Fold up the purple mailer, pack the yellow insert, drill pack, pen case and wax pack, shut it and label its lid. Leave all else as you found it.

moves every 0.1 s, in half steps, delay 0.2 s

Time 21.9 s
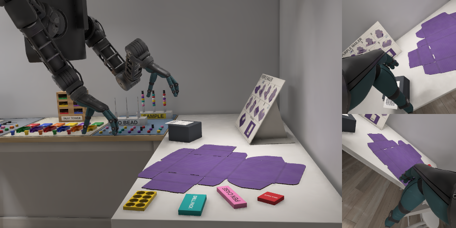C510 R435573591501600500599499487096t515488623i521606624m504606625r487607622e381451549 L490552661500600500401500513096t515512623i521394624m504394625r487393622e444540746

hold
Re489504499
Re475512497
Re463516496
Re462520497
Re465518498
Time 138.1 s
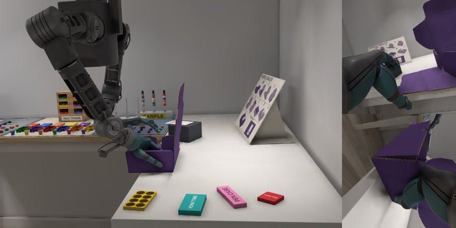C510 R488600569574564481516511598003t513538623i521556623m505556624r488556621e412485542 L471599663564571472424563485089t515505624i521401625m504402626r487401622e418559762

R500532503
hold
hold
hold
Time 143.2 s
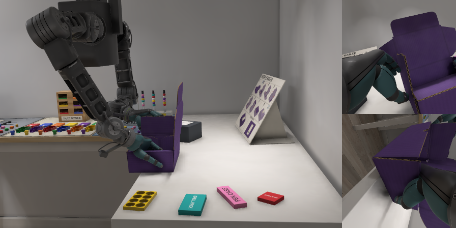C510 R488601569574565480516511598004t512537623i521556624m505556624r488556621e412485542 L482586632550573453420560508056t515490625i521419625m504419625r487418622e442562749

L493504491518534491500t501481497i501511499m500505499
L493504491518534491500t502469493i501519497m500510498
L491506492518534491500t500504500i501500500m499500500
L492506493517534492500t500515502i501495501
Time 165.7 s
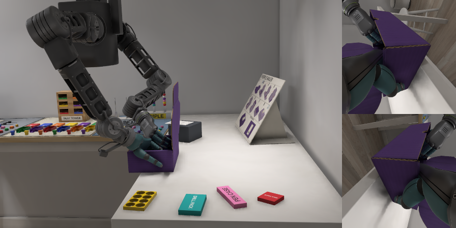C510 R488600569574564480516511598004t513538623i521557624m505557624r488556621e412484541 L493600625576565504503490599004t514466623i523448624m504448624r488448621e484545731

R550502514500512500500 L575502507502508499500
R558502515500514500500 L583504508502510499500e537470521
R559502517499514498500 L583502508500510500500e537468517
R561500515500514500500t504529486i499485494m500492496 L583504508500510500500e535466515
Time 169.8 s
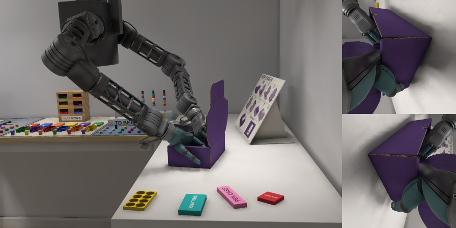C510 R523600576567564462541511591032t515523624i521570625m504571625r488571622e420505545 L542600629575564484529491595004t512467623i520448624m503448624r488449621e503526740

R474466506521496519500
R471458505526494523500t500499500
R467454506528496526500t500499500
R465454505528500526500
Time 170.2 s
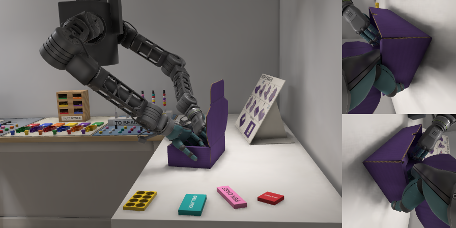C510 R520596578562572469539506592031t515524624i521570625m504571625r488571622e420498543 L542600629575564484529491595004t512467623i520448624m503448624r488449621e503526739

R469454499527508524500
R469456497526514523500
R471454493525518521500
R474452493525522518500
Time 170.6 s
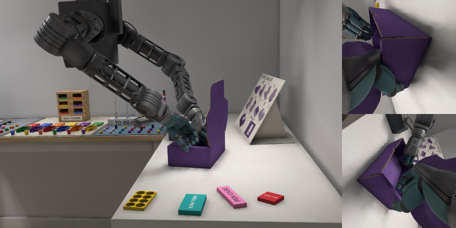C510 R514588579551585483537496593032t515523624i521570625m504571625r488571622e416489542 L542600629575564484529491595004t512467623i520448624m503448624r488449621e503526739

R481448495524524514500
R488448497522524511500e470472501
R493466498512516506500
hold
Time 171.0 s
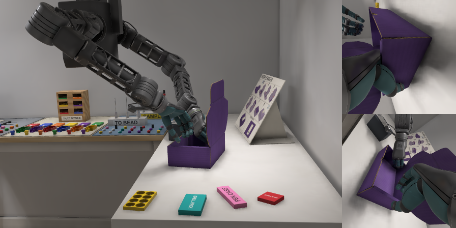C510 R508579579537593493550486585032t515523624i521570625m504571625r488571622e411481542 L542600629575564484529491595004t512467623i520448624m503448624r488449621e503526739

hold
hold
hold
hold
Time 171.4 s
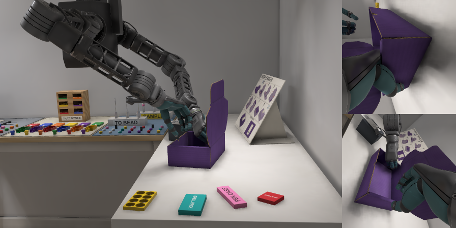C510 R506573579533594497559482579032t515523624i521570625m504571625r488571622e408479542 L542600629575564484529491595004t512467623i520448624m503448624r488449621e503526740

R500500497
hold
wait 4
Re496508498
hold
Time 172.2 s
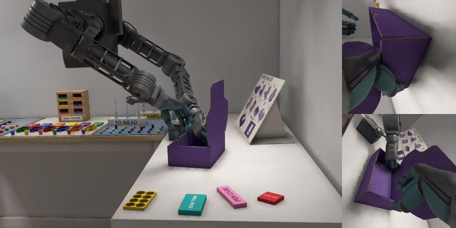C510 R507573578533594497558482579032t515523624i521570625m504571625r488571622e408479542 L542600629575564484529491595004t512467623i520448624m503448624r488449621e503526740

Re493514501 Le489514493
R497502500501500502500
Re493512501 Le488514494
hold
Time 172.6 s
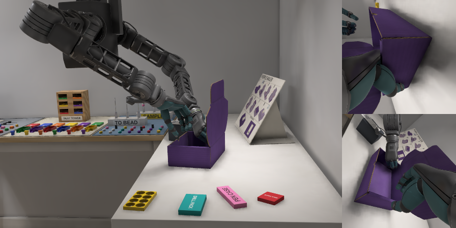C510 R507573578533594497558482579032t515523624i521570625m504571625r488571622e407480542 L542600629575564484529491595004t512467623i520448624m503448624r488449621e503526740

Re491512502 Le489514496
Le495506491
Re493512503
hold
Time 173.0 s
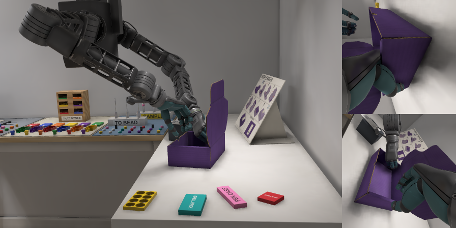C510 R507573578533595497558482579032t515523624i521570625m504571625r488571622e406482542 L542600629575564484529491595004t512467623i520448624m503448624r488449621e503526740

Re491514502 Le491514495
hold
Re491516505
Re488516504
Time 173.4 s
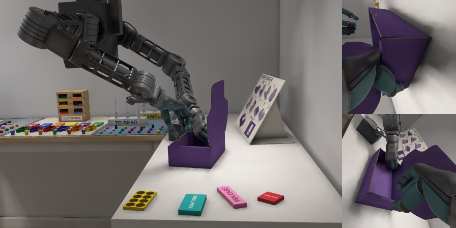C510 R507573578533595497559482579032t515523624i521570625m504571625r488571622e405484543 L542600629575564484528491595004t512467623i520448624m503448624r488449621e503526739

R498500501e488520504
Re491518505
Re487524506
Re487522506
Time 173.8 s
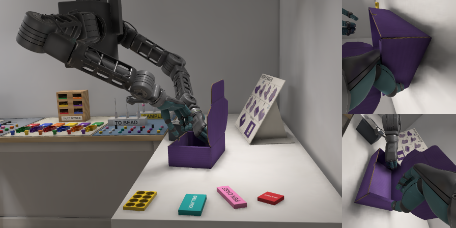C510 R507573578533594497559482579032t515523624i521570625m504571625r488571622e403487543 L542600629575564484528491595004t512467623i520448624m503448624r488449621e503526739

Re487522506
hold
hold
hold
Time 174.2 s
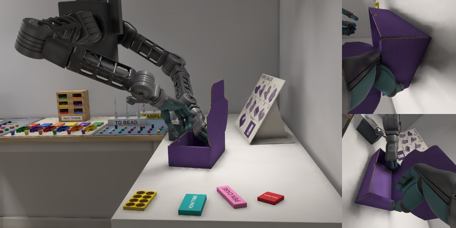C510 R507573578533594497559482579032t515523624i521570625m504571625r488571622e400491544 L542600629575564484528491595004t512467623i520448624m503448624r488449621e503526739

R509464505506512498500
R520428512511526494500e478478502
R528406516512534490500e483466501
R529406517512534490500
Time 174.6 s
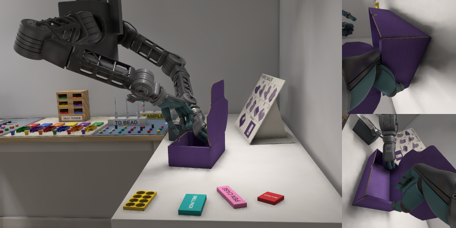C510 R507571579533594497560481577032t515523624i521570625m504571625r488571622e399492544 L542600629575564484528491595004t512467623i520448624m503448624r488449621e503526739

R532406518511534488500
R531408519511534488500
R531410519512534490500
R533408519512534490500e497528502
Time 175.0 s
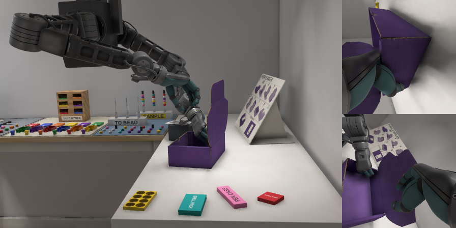C510 R514550582540592496576469557032t515523624i521570625m504571625r488571622e396487545 L542600629575564484528491595004t512467623i520448624m503448624r488449621e503526739

R536420520511536488500e514528499
R537436521513536487500e531512493
R537462521513536487500e548488487
R537482521511536488500e564476484
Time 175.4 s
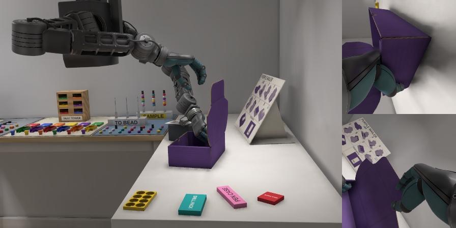C510 R521533586545589493585460535032t515523624i521570625m504571625r488571622e396490545 L542600629575564484528491595004t512467623i520448624m503448624r488449621e503526739

R539496523511538488500e580466482
R542498523513538487500
R543500525513536487500
R543500522511536488500
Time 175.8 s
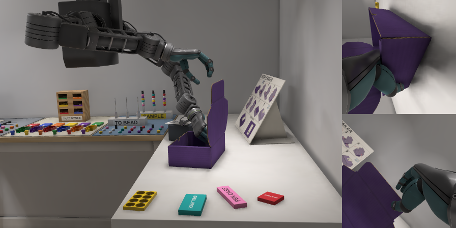C510 R530529591550586488587451510032t515523624i521570625m504571625r488571622e408486542 L542600629575564484528491595004t512467623i520448624m503448624r488449621e503526739

R542502523511534488500
R539502523511534488500
R531502519508528491500
R520500512505520493500
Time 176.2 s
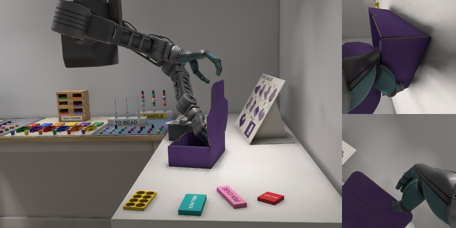C510 R539529595554583483581444485032t515523624i521570625m504571625r488571622e429479542 L542600629575564484528491595004t512467623i520448624m503448624r488449621e503526739

R509500505503510498500
R504502502502504499500
R500502500
hold
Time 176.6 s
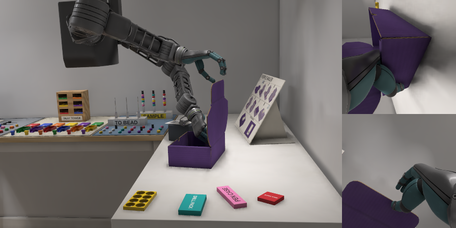C510 R542529597555581480577442473032t515523624i521570625m504571625r488571622e442477545 L542600629575564484528491595004t512467623i520448624m503448624r488449621e503526739

hold
R498510497
R499522496500498500500
R499540496
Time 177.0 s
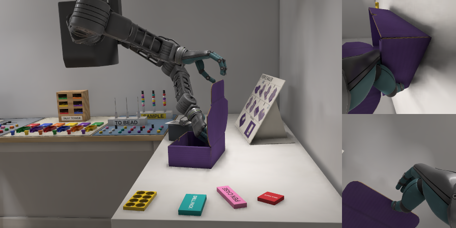C510 R543529598555581480576441473032t515523624i521570625m504571625r488571622e443477545 L542600629575564484528491595004t512467623i520448624m503448624r488449621e503526739

R500548497500496500500
R497544500
R499530498e503518500
R497516500
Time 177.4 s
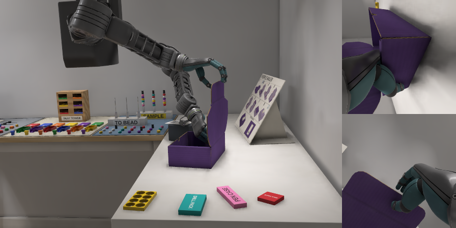C510 R543537597555581481577441474032t515523624i521570625m504571625r488571622e444479545 L542600629575564484528491595004t512467623i520448624m503448624r488449621e503526739

hold
hold
hold
Rt500505500i500495500m500495500r500494500
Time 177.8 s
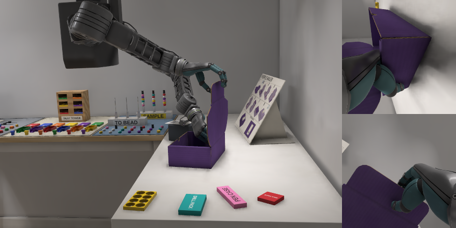C510 R543540597556581481577441475032t515523624i521570625m504571625r488571622e444481545 L542600629575564484528491595004t512467623i520448624m503448624r488449621e504526739

hold
Rt500505500i500495500m500495500r500494500
Rt500504500i500495500m500495500r500494500
Rt500504500i500495500m500495500r499494500
Rt500504500i500495500m500495500r500494500
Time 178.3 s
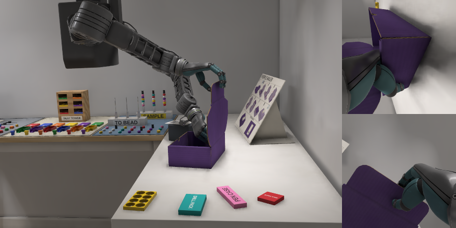C510 R543540597556581481577441475022t515528624i521565625m504565625r488565622e444481545 L542600629575564484528491595004t512467623i520448624m503448624r488449621e504526739

Rt500504500i500495500m500495500r500494500
Rt500505500i500495500m500495500r500494500
Rt500505500i500495500m500495500r500494499
Rt500500499i500499500m500495500r500495499
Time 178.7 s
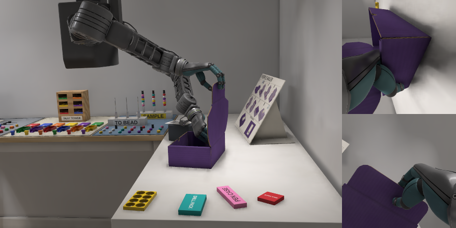C510 R543540597556581481577441475011t515532625i521558626m504559626r488557622e444481545 L542600629575564484528491595004t512467623i520448624m503448624r488449621e504526739

Rm500494500r500499499
Rt501510498i500495498m500499499r500499499
Rt502522494i500488496m500497497r500497499
Rt503531488i499483493m500495496r501496498
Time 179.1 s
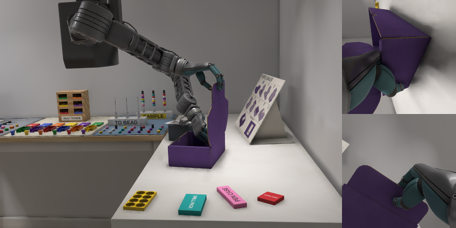C510 R543540597555581481577441475007t515532624i521557626m504552626r487553622e444481545 L542600629575564484528491595004t512467623i520448624m503448624r488449621e504526739

Rt503531486i499484493m500493496r501494498
Rm501493496r501494497
Ri498487494
Rt503530486
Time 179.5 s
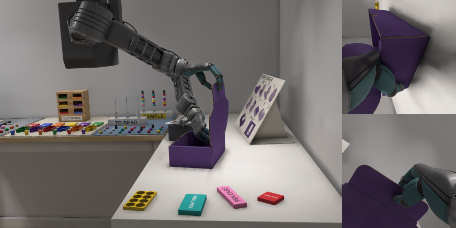C510 R542540597555581481577442474000t515537624i523551624m504552624r487553622e444481545 L542600629575564484528491596004t512467623i520448624m503448624r488449621e503526739

hold
hold
R499498498498502494500
R496500498496502488500
R492502499493500478500
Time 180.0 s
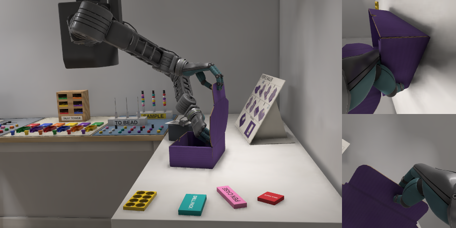C510 R542540597555581481577442475000t515537624i520551624m505552624r487553621e444481545 L542600629575564484528491596004t512467623i520448624m503448624r488449621e503526739

R488502502489500470500
R486504501490500465500e502536503
R486504501487502462500
R484504502486502460500
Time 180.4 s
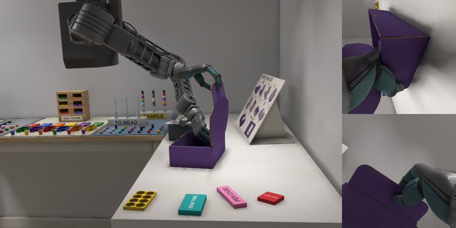C510 R541540597564574478570432478000t515537624i520552624m505552624r487553621e445484545 L542600629575564484528491596004t512467623i520448624m503448624r488449621e503526739

R484504502486500460500
R478508505489500460500e512546511
R474514506487500462500i500488495m500494497e508556514
R468524508488500463500e508560517
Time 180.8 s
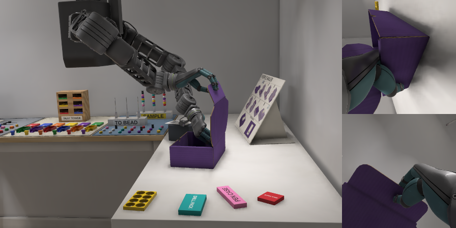C510 R539541598579554473552416484000t515536624i520552624m505552624r487553621e447491547 L542600629576564484528491596004t512467623i520448624m503448624r488449621e503526739

R465534510488500466500e511560520
R468546511489500468500e513566526
R473554508489500468500i497487494m500492496r501492496e514572530
R487560506488500466500e516574536
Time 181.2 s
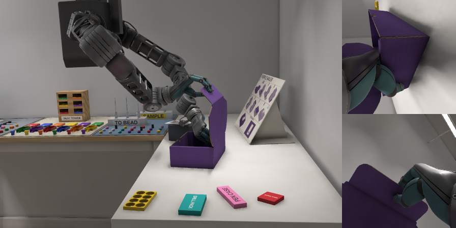C510 R535543599589534470533406489000t515538624i522552624m505552624r487554622e448501549 L542600629576564484528491596004t512467623i520448624m503448624r488449621e503526739

R496560501488500466500t503525488i498485494e517572540
R506546498492500473500e512556534
R507528497i501485493r502495498e502534519
R505502496502500506500e482506494
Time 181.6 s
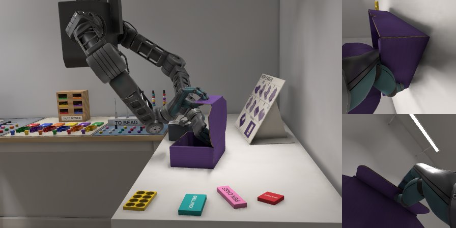C510 R531551600595507468507400498000t515540623i519553625m504553624r487552620e451514556 L543600629576564484528491596004t512467623i520448624m503448624r488449621e503526739

R502484499507500522500e464484475
R500470497511500532500t504527487i502486494r500497499
R503464498512500534500
R503470498508500527500
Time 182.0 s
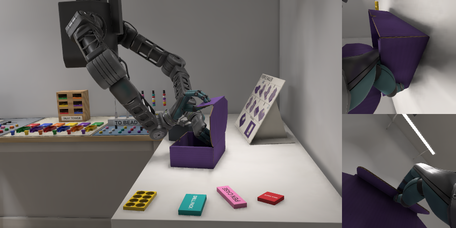C510 R533552600595505468505400499000t515539624i518551624m504552624r488551620e449517556 L542600629576564484528491596004t512467623i520448624m503448624r488449621e503526739

R502478499507500518500
R500490500i498487495m500493497r501495498
R498496501502500503500
hold
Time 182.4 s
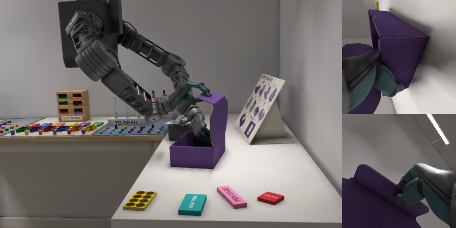C510 R534546599592525469524403493000t515539624i522552625m504552624r488552621e443510550 L542600629576564484528491596004t512467623i520448624m503448624r488449621e503526739

hold
Rt503527487i500487493r501494497 L497500500500500500500
hold
hold
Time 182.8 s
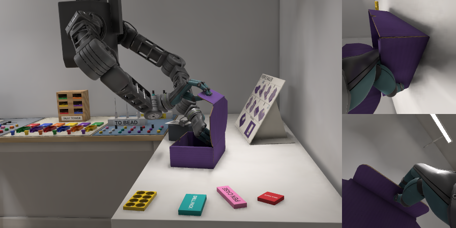C510 R534546600591526469525404492000t515539624i520552625m504552625r488553621e443509550 L542600629576564484528491596004t512467623i520448624m503448624r488449621e503526739

hold
hold
L500500500
hold
hold
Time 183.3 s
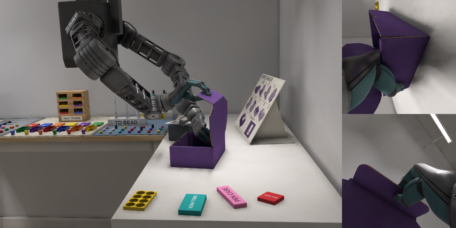C510 R533546600591526469525404492000t515539624i520552624m504552625r488553621e443509550 L542600629575564484528491596004t513467623i520448624m503448624r488449621e503526739

hold
Rt502521491i500490496m501494497r500496498 Lt503477491i500513494m501506497r500502499
Rt501507498i500497499m500498499r500499499 Lt501492498i500504498m501502499r500501500
Rt500499500i500501500m500501500r500501500 Lt500501500i500499500m500499500r500499500
Rt500497500i499503500m500503500r500503500 Lt500503500i499497500m500497500r500497500
Rt500495500i500505500m500505500r500505500 Lt500504500i499495500m499495500r500495500
Rt500483500i500517500m500514500r499518500 Lt501510500i500485500m500485500r500487500
Rt500473500i500524500m500525500r500522501 Lt502509501i501486501m500487501
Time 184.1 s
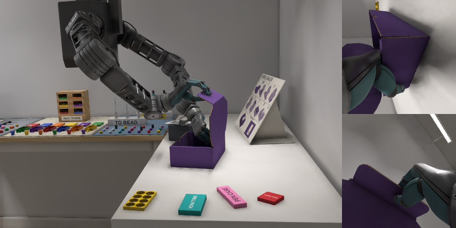C510 R533546600591526469525404492003t515537624i520555625m504555625r488556621e443509550 L542600629576564484528491596009t513470623i520445625m503446624r487447621e503526739

Rt500466500i500535500m500535500r500534500 Lt502504501i501491501m501491501r500489500
Rt500475500i501527500m500527500r501526500 Lt501498501
Ri501516500m500516500r500517499 Li501500500
hold
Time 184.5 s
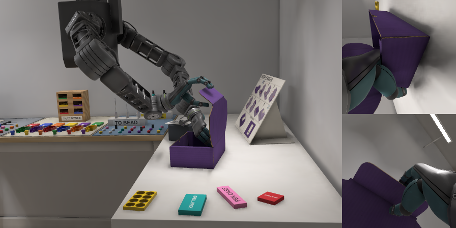C510 R533546600591526469525404492067t515505625i520587626m504587625r487587622e443509550 L542600629576564484528491596031t515478624i520431625m503432625r487433621e503526739

hold
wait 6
L500502500
R499500498 L498510504501500502500
R496496498501500504500 L495514507501500504500
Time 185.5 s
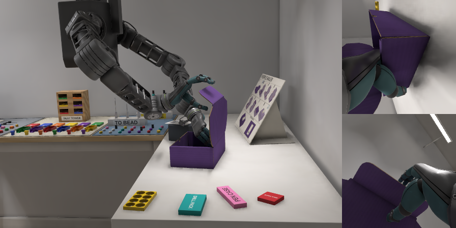C510 R533546600591526469525404492085t515497624i521597626m504596625r487597621e443510550 L542600629576564484528491596029t515475625i521431625m504432625r487431621e503526739

R487490493503500510500 L489504509500500510500
R476480489507500518500 L483488514498500517500
R465476472510502528500 L475468517497502525500
R458472454512502534500 L470452517495502532500
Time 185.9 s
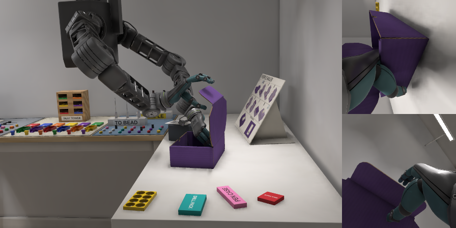C510 R532545599590531469529405491085t515497624i521597626m504596625r487598621e442508549 L541601630572567485528492596029t515475625i521431625m504432625r487431621e503525739

R455476428513500536500 L471448518493500536500
R454482411512500534500 L469450519493496539500
R454488398512500534500 L473452521494492538500
R456494394512500534500 L478452520493486533500
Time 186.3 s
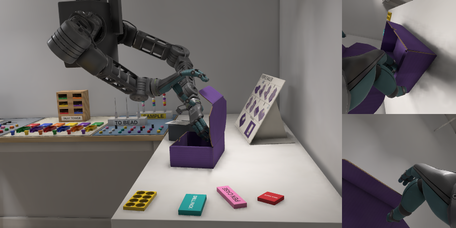C510 R523541588580553473550415483085t515497624i521597626m504597625r487598621e426495543 L535592633556581481529502596029t515475625i521431625m504432625r487431621e509515745

R455510395512500534500 L482454522494482531500e511464532
R453526402511500532500 L483456524494478531500
R453544409509498531500e431458522 L490450529491478530500
R453556412508498529500 L492448535488478530500
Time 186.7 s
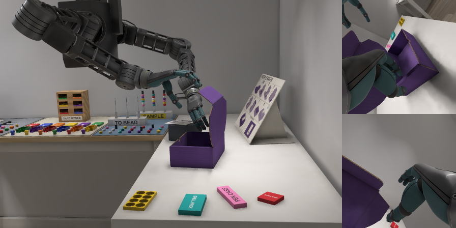C510 R514542568565572478569431477085t515497624i521597626m504597625r487598621e402477543 L529583637538591482518512598029t515475625i521431625m504432625r487431621e513506751

R450562415510498528500 L501440546484478525500
R451562416510498528500 L507434553480478523500
R453562415508498529500 L510428561476478522500
R454562414508498529500 L513426564475478520500
